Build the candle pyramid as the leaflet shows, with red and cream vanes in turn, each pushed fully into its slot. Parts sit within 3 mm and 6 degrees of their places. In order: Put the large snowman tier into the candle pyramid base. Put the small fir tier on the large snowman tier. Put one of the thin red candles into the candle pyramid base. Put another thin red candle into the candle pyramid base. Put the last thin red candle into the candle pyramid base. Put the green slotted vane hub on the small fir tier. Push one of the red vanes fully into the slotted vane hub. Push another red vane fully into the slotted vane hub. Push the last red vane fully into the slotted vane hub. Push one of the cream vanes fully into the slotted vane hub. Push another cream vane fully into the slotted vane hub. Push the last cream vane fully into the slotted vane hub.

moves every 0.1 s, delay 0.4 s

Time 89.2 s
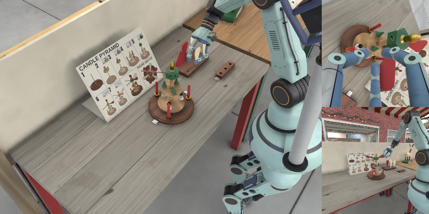C548 R533725526458568440409472531026t500479647i519510646m481511646e592630502

R462499500
R463499495
R464499489
R466498484
R469499479
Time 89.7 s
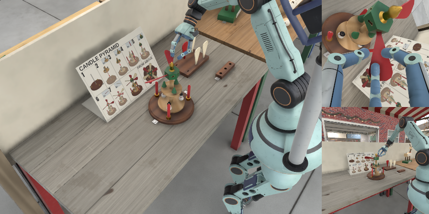C548 R512724534459569440409472531026t500479647i519510646m481511646e583638509

R474499478
R480499479
R488499484
R495499492
hold
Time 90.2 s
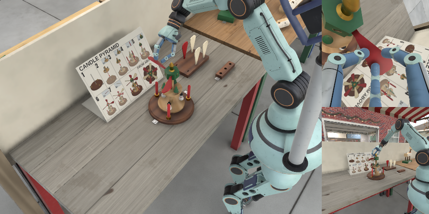C548 R494724526459569440409472531026t500479647i519510646m481510646e575642507

hold
hold
hold
R506500511503498499500
R512500523507495498500
R517504534510493497500
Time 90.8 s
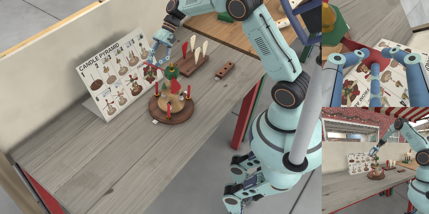C548 R489723521458569441409472531026t500479647i519510646m481510646e573642504

R521508541511492496500
R523511545512491495500
R523512546513491495500
R522513544513491495500
R523513544513491495500
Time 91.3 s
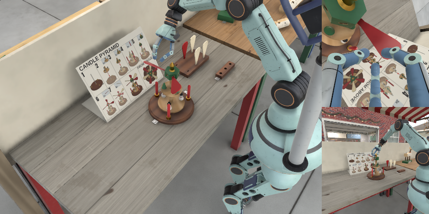C548 R495725532465576445406472521026t500479647i519510646m481510646e573643507

R523514544513491495500
R522514544513491495500
R522514544513491495500
R523514544514491496500
R522515543513491496500
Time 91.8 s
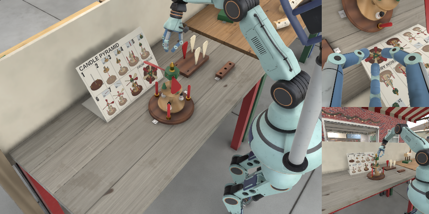C548 R507731554479588458403477501026t500479647i519510646m481510646e573650516

R523515544513491495500
R522516543513491495500
R521516541513491496500
R517517533511493497500
R512515523509495497500
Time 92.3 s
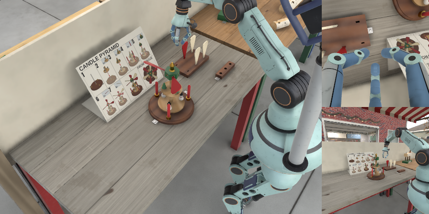C548 R521740581493598479403489478026t500479647i519510646m481510646e574657524

R506509512505497498500
hold
hold
hold
hold
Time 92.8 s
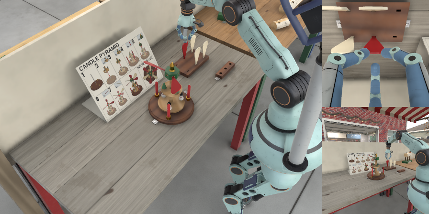C548 R531748599501600498407501464026t500479647i519510646m481510646e576663529

R500512500
R500525500501500500500
R499532500
R500531500t500505500i496498500m504498500
R501528500
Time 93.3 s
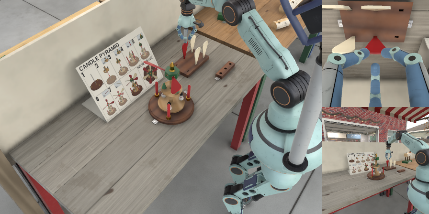C548 R531748599502600498407501464026t500479647i519510646m481510646e575664529

R500523500t500505500
R500512499t500505500i496498500m504498500
Rt500505500i496498500m504498500
R500500500t500505500i496498500m504498500
Rt500505500i496498500m504498500
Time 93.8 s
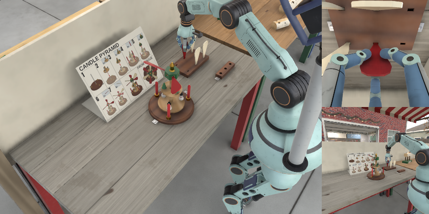C548 R531763599502600499407501464020t500482647i516509646m484509646e574669531

Rt500505500i496498500m504498500
Rt500506500i496498500m500499500
Ri496498500
Ri496497500m500500499
R500497500i495497500
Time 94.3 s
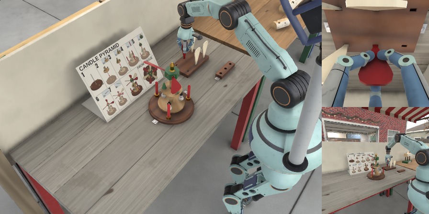C548 R531767599502600499407501464008t500489647i511506646m489507647e573670532

R499485501t500511494i490494493m512493494
R499473501499501500500t500519488i480489484m522487486
R500470498494504502500t500525482i473485475m529483477
R501471494489508503500i474485477
R503475489486511504500t500521487i477486481m525485481
